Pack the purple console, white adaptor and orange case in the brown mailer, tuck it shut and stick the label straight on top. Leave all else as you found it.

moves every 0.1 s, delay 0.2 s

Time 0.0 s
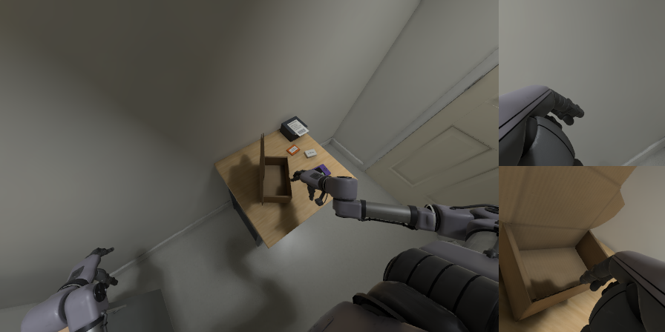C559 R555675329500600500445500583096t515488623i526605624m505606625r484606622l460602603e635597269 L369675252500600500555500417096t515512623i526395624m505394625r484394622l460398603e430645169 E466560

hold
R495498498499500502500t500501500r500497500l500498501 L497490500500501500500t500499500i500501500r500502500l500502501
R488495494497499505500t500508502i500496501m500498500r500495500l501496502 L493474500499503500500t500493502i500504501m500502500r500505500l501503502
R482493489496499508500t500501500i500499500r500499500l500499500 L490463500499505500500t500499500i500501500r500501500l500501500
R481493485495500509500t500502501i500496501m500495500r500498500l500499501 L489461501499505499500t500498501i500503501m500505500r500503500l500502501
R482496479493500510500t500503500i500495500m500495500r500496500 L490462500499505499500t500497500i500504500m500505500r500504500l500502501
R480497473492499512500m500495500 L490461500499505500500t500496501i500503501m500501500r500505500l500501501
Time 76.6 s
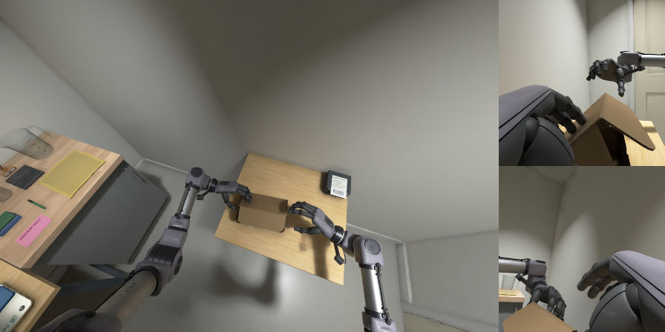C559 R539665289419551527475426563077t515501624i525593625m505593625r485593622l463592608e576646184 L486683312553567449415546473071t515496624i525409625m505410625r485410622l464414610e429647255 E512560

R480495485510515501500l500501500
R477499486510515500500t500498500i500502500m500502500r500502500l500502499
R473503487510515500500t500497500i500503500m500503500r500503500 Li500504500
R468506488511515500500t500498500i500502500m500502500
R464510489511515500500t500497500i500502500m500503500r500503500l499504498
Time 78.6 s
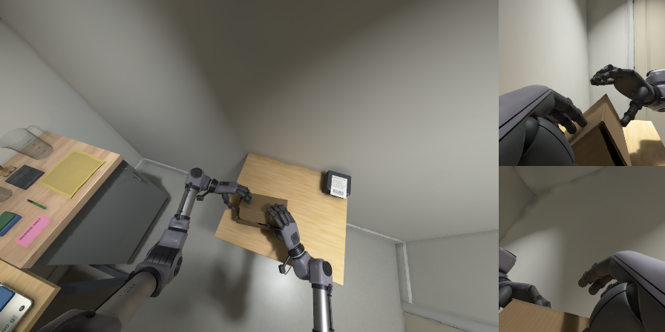C559 R517676297442534574500409542089t516495624i525599625m505599625r485599622l462594607e541652178 L486683311554568449416546472069t515496624i524412626m505410625r485410622l464414610e429647253 E512560

R500506501 L499505495511502504500
R500505499t498499500 L499507494512502504500
R500504498 L499507494511502504500
R499503496 L500508494507502503500
R499503495t499503501 L500509494505502503500i500503501
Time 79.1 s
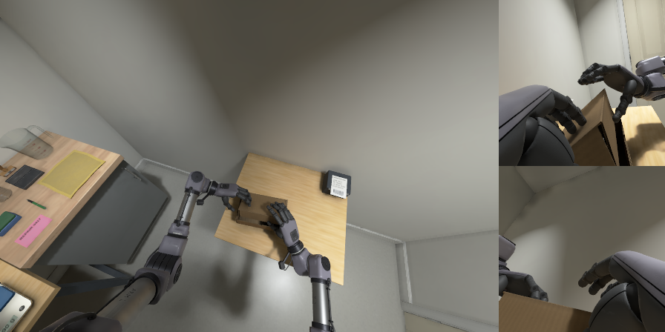C559 R517679297442535574500409542092t515492624i525599625m505599625r485599622l462594607e542652180 L485686310548578461412545482070t515496624i524410625m505410625r485410622l464414610e429649248 E512560

R499503494 L500509495504503503500
R499502492t499504501 L500509496504503502500
R501499488t499504501 L500510496504503502500m500501501
R502496484t499504501 L500510496504503503500t500497500i500502500r500503500l500500499
R502496481t500501500 L500510496504503503500t500492500i500504500m500502500r500502500
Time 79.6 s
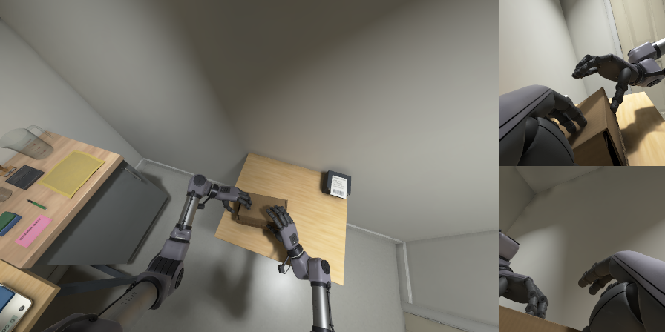C559 R517679292442535574500409542089t514495625i525599625m505599625r485599622l462594607e542651177 L484691308543584466410542490069t515495624i524412626m505410625r485410622l464414610e431650246 E512560

R504494481t501499500 L500510497504503502500t500499500i500499500m500502500r500501500l499497499
R508490479 L500511497504503502500i500499500m500503500l499496499
R512486477 L501510498503502501500
R513485476 L501510498503502501500m500503500l499497499
R511487480 L500509498
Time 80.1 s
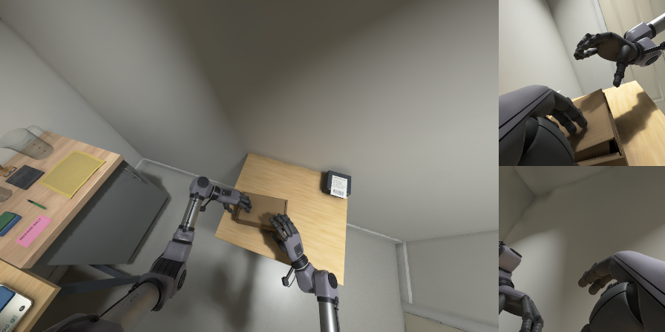C559 R521674281442535574499409542090t515495625i525599625m505599625r485599622l462594607e547648165 L484696307540587471409541497066t515493624i524413626m505412625r485411621l464414610e433650245 E512560

R505493489
R501498497 L500502499500500500500m500499500r500502501
hold
L501502499
R504496499 L500496499r500503500
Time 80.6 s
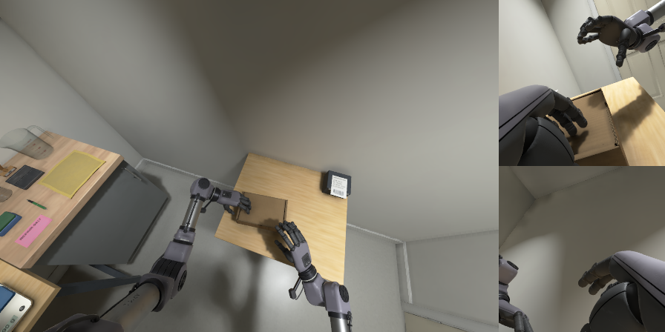C559 R523671277442535574500409542090t515495625i525599625m505599625r485599622l462595607e552645160 L484697307540587472409541498066t515494624i524413626m505412625r485411622l464415610e433650245 E512560

R514485496500501500500 L496483499r500503500
R520480498499502499500i500497500m500497500r500497500l500501500 L494473499498498500500t500498500i500502500m500502500l500499499
R519490509498503498500t500503500 L494474496493493497500t500494500m500501500r500502500l500500499
R516503520497504498500i500495500m500495500r500495500l500498501 L494480493489489495500t500499500i500501500r500501500l500499499
R514508526497505498500t500502499m500496500 L493483491487488494500t500498500i500502500m500503500r500502500l500499499
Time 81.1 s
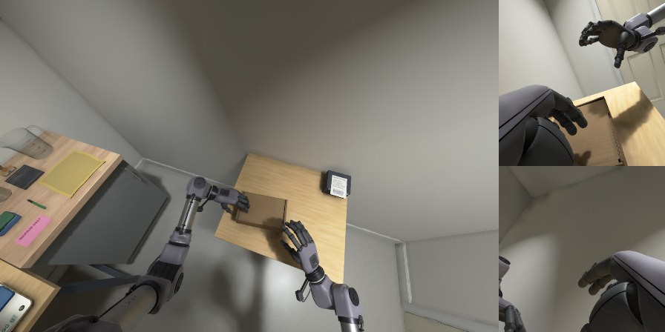C559 R530666278444537574499410544086t515496625i525596626m505597625r485597622l462595607e560642158 L482688306542586470410542492063t515492624i524414626m505413625r486414622l464417611e428651242 E512560

R515509527497506497500t500502499i500495500m500495500r500495500l501497501 L495485490487488493500t500494500i500504500m500502500r500504500l500500498
R516510526496506497500t500503500m500496500l501497501 L495486489488488493500t500499500i500501500m500501500r500501500l499497499
R516510526496505498500t500505500i500495500m500495500r500495500 L494487489488488494500t500498500i500502500m500503500r500503500l499497498
R515510526496505497500t500505500r500496500l501497501 L495488489487488494500t500498500m500501500r500503500l500501499
R515510526496506497500t500504500i500495500m500495500r500495500l501494501 L496490490488488494500t500491500i500505500m500502500r500505500l501505500
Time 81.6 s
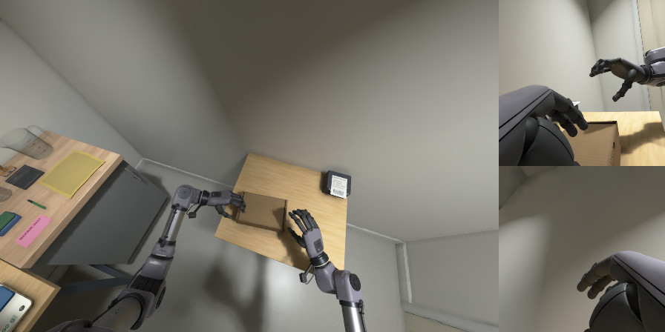C559 R539671292452544576500413550074t515501625i524590626m505590625r485591622l463591608e561647168 L480679300559572464420546462057t515488624i524417626m505416625r486417622l464416610e416651232 E512560

R515510526496506497500t500504500r500496500 L495491489488487494500t500499500i500502500m500502500r500501500l500501500
R515510526497505497500t500504500i500495500m500495500r500495500l501495500 L494492489488488494500t500498500i500504500m500505500r500503500l500502500
R515509526497505497500t500504500 L495492489488488494500i500503500m500505500l501503500
R515509526496505497500t500504500i500495500m500495500r500495500l501496500 L495493489488488494500t500498500i500505500m500505500r500504500l501504500
R515510525496506497500t500504500m500496500 L495494488488488494500t500497500i500502500m500501500l501504500
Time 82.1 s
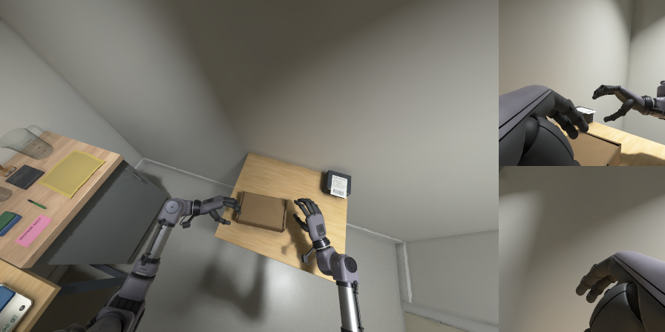C559 R548677307462551577500417555061t515507625i524583625m505583625r486583622l464583609e560650180 L478673294574557464437542435047t515483624i523422626m505421625r486422622l465421609e405649219 E512560

R515510526496506497500t500504500i500495500m500495500r500495500l501495500 L495495489488488494500t500490498i500505499m500502499r500504500l501504500
R516510527496506497500t500504500m500496500 L496496489488488494500t500499500i500503500m500502500r500502500l500501500
R515510526497505497500t500505500i500495500m500495500r500495500l501495500 L496497489488488494500t500499500i500503500m500505500r500503500l501503500
R515510526497505497500t500505500 L496498488488487494500
R516510526496505497500t500504500i499495500m500495500r500495500l501495500 L495498487488487494500t500496500i500502500m500501500r500504500l501504500
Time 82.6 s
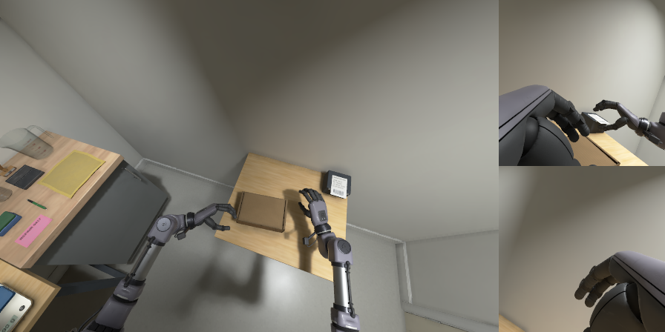C559 R556682321472558577502420561048t515513625i523576626m505576625r487577622l466577609e557653193 L475670288587540471458531415037t515479624i523427625m505426625r487426622l466425610e398645206 E512560

R516510526496506498500t500505500r500496500 L495499488489488494500t500501500i500501500m500500501r500501500l500500499
R515510526496506498500t500505500i499495500m500495500r500495500l501495500 L496500488489488494500t500499500i500503500m500503500r500503500l501502500
R515510527496505497500t500505500r500496500 L496501488488488494500t500499500i500501500m500501500l501502500
R513508521497504497500t500505500 L496502488488488494500t500491499i500504499m500502499r500504500l501504500
R507504511t500501500i500499500 L496503488488488494500t500499500i500502500m500502500r500502500l500502500
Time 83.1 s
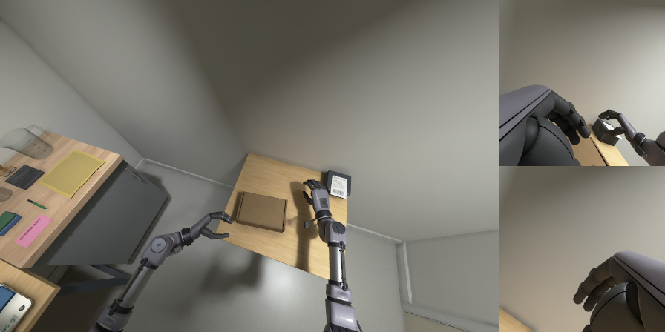C559 R566688337483565574505425566033t515521625i522569626m505569625r487569622l467569609e557652208 L473669282596524488485511402032t515476624i523430625m505429625r487431622l467430609e395639192 E512560

Rt500508498i500495499m500497499 L497503489490490495500t500498500i500503500m500505500r500502500l500502500
Rt499502500i500499500m500499500 L499502493494495497500t500496500i500502500m500501500
R499500501500501500500i500501500 L500500499t500502500i500499500m500501500
Rm500501500 Lt500502500i500499500
Rm500501500 Lt500493498i500504499m500503499
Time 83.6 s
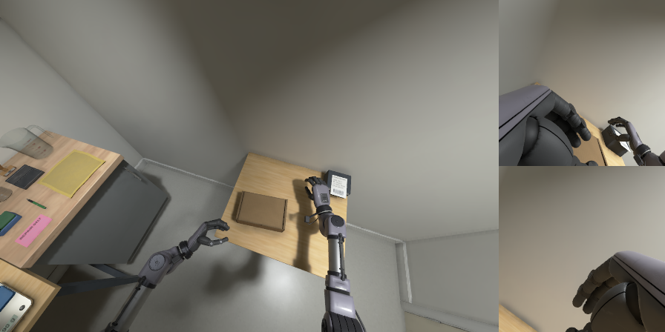C559 R567689339485565574505426567027t515525624i522568625m505568625r487569622l467569609e557652211 L472670279598517496497500400026t515473624i522433625m505432625r487433622l468432609e397636183 E512560

Lt500499500i500501500m500502500 B500499497
Lt500494499i500503500 B500498485
Lt500504502i500498501m500499501 B500497467
Lt500499500i500501500m500501500 B499496451
Lt500503501i500499500m500499500 B499496443
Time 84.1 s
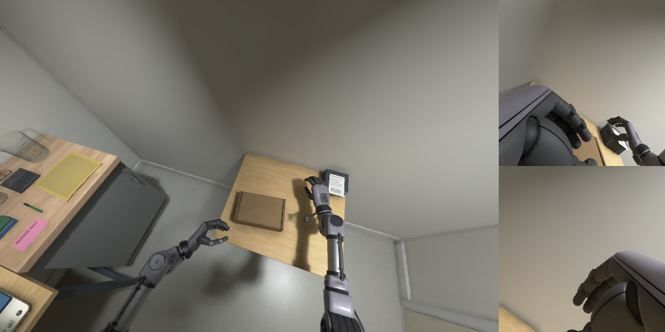C559 R567689339485565574505426567028t515525625i522568625m505568625r487569622l467569609e557652212 L472670279598517496496500400020t515469623i522435625m505434625r487433622l468432609e397636184 E512560

Lm500499500 B500496441
Lm500499500 B500496449
B500496461
Lt500501500m500501500 B500498480
hold
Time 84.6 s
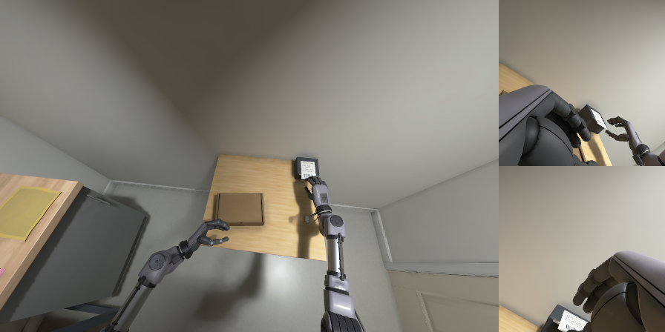C559 R567689339485565574505426567028t515525625i522568625m505568625r487569622l467569609e557652212 L472670279598517496496500400023t515472624i522434625m505433625r487433622l468432609e397636184 E512560

hold
hold
hold
hold
hold
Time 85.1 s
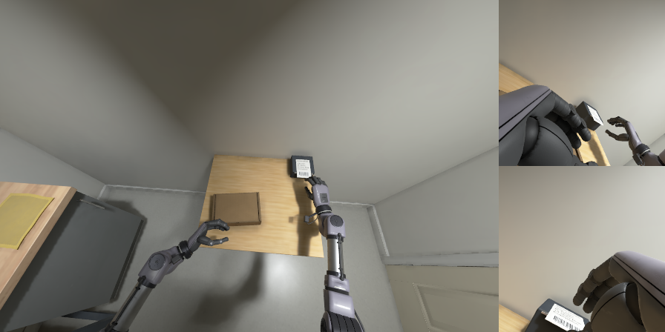C559 R567689339485565574505426567028t515525625i522568625m505568625r487569622l467569609e557652212 L472670279598517496496500400024t515473624i522434625m505434625r487433622l468432609e397636184 E512560

R501506506
R502512513
R502514516
R502514515
R502512516
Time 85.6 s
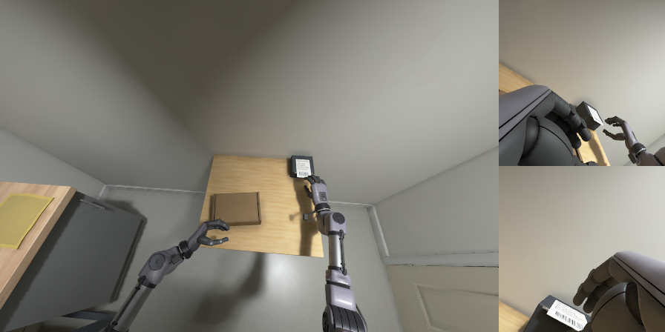C559 R567693343485565574505425566028t515525625i522568625m505568625r487569622l467569609e559650218 L472670279598517496496500400024t515473624i522434625m505434625r487433622l468432609e397636184 E512560

R503507518t500503500i500498500m500498500r500498500l500498500
R502504519t500506500i500495500m500495500r500495500l501495500
R501503518
R501501510t500505500i500495500m500495500r500495500l501495500
R500500503t500505500i500495500m500495500r500495500l501495500
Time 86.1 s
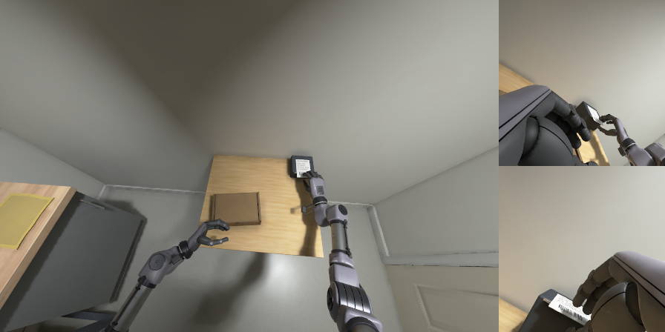C559 R568697353485565574505425566019t515530625i522564625m505564625r488564622l468565609e563644232 L472670279598517496496500400024t515473624i522434625m505434625r487433622l468432609e397636184 E512560

Rt500505500i500495500m500495500r500495500l501495500
Rt500505500i500495500m500495500r500495500l501495500
Rt500505500i500495500m500495500r500495500l501495500
Rt500505500i499495500m500495500r500495500l501495500
Rt500507500i499494500m500500499r500495500l501495500
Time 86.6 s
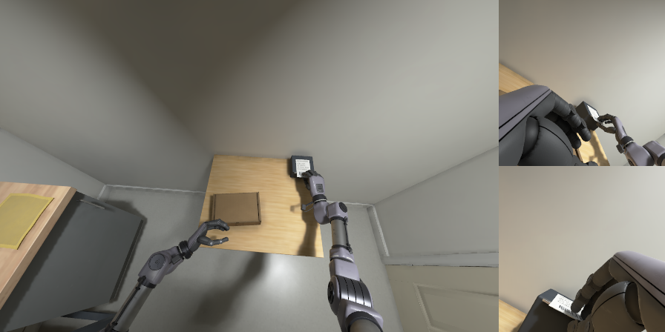C559 R568697353485565574505426567007t515535625i521557626m505558626r488557622l470557609e563643233 L472670279598517496496500400024t515473624i522434625m505434625r487433622l468432609e397636184 E512560

Rt501505498i500499499m500498498r500499499l501495500
Rt501511496i500497498m500496498r500497499
hold
Ri500498499m500497500r500498499
Rr500498499
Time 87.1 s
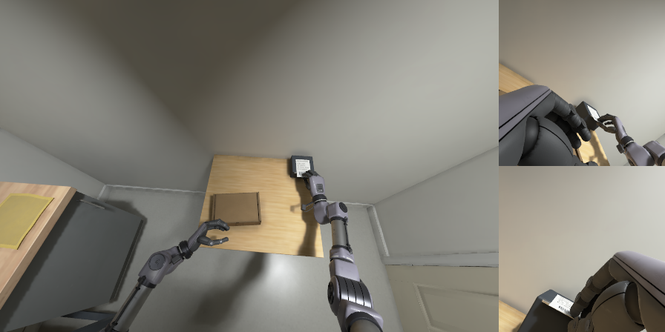C559 R568696353485565575505425566002t515538625i521553625m505556625r488556622l471551609e563643233 L472670279598517496496500400024t515473624i522434625m505434625r487433622l468432609e397636184 E512560

Rt501509497i500498499
Rt501510497i500497499
R500502500t501511497i500496499m500496499 L500500502501500500500
R500498499t501512496 L501501509507503502500
R500494497t502512496i500495498m500495498r500497499 L501502516514506503500
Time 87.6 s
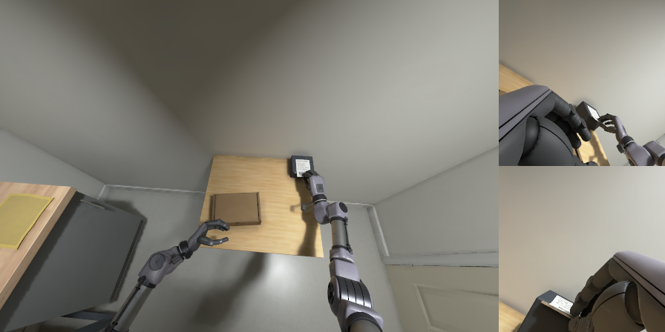C559 R568696353485565575505425566000t515540624i521553625m505557626r488556622l471551609e563643233 L472670279598517496496502400024t515473624i522434625m505434625r487433622l468432609e397636184 E512560

R500490496t502512495i499492497m500494497 L501501516514505503500
R499488494 L500501511510504502500
R499487494t501505499i499494498m500497499 L501502509508503502500
R499485497t501505499 L501501511509503502500
R500482496 L501501511509504502500
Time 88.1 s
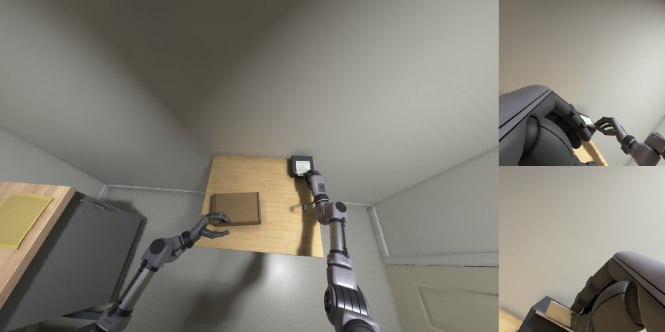C559 R568690351485565574505426567000t515542623i521553625m505555625r489553621l471551609e560647227 L473671286597524492487523404024t515473624i522434625m505434625r487433622l468432609e395640195 E512560

R500481494 L501501510509504502500
R499480494 L501501509508503502500
R499479494 L501501510509503502500
R497472491 L501502514512505503500
R493465487500498500500 L502502519516506504500
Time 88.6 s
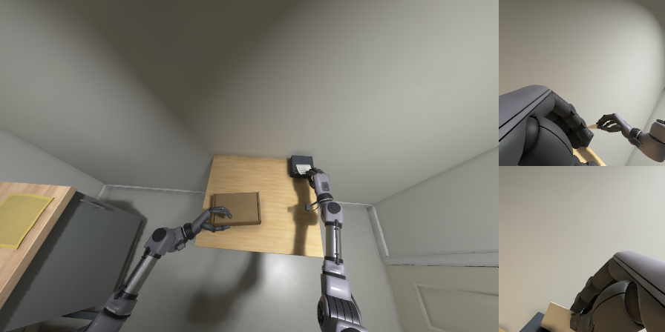C559 R568680348485565574505426567000t515542624i521553625m505555625r489553621l471551609e555650220 L473671291596528490480537409024t515473624i522434625m505434625r487433622l468432609e396643202 E512560

R485473485500492500500 L502502521518507504500
R478487485500485501500t501508497i499493497m500496498 L502502520518507504500
R474495486500482501500t501509496i499492496 L502502520517507504500
R472497486499481501500t501510496 L503502520517507504500
R472498486499481501500i499492497 L502502520517507504500
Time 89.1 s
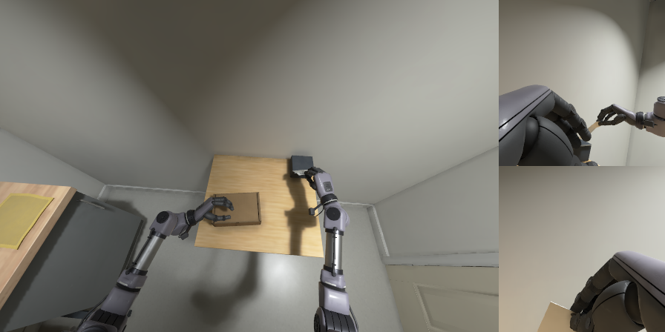C559 R558669341471566570493426567000t515542624i521553625m505555625r489553621l471551609e553652214 L474673302592538489466561428024t515473624i522434625m505434625r487433622l468432609e400647218 E512560

R472499485500481501500 L502502520518507504500
R472499486500481502500 L502502520517507504500
R471499486499481502500 L502502520517507504500
R472498487499481501500 L502502519517506504500
R471498487500481501500 L502502519517506504500
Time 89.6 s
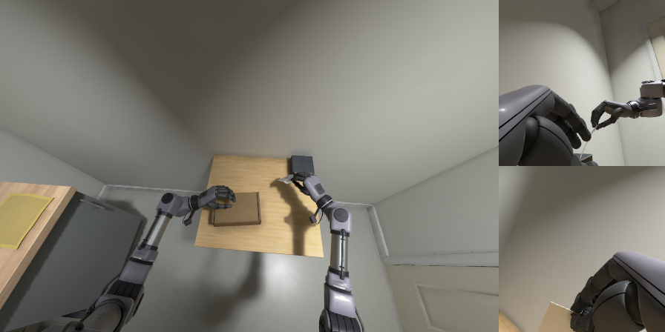C559 R542668332449566555472427562000t515542623i521553625m505555625r489553621l471551609e556651214 L475675313587548491454577457024t515473624i522434625m505434625r487433622l468432609e406648234 E512560

R471498487500481502500 L502503519518507504500
R471498487500481502500 L502502520518507504500
R470498487499481501500 L502502520517507504500
R470498487499481501500 L502502518516506504500
R470498487500481501500 L501501511510504502500
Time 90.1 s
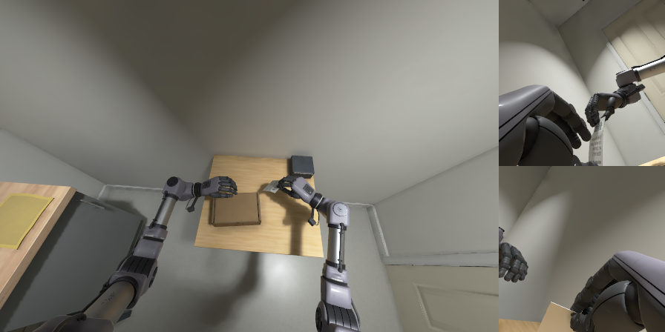C559 R524667323431566531452427549000t515542623i521553625m505555625r489553621l471551609e553650219 L476676325583556499444583494024t515473624i522434625m505434625r487433622l468432609e413646250 E512560

R470498487500481502500
R470497487499481502500
R472497487499483501500
R482499492500489500500
Rt501507498
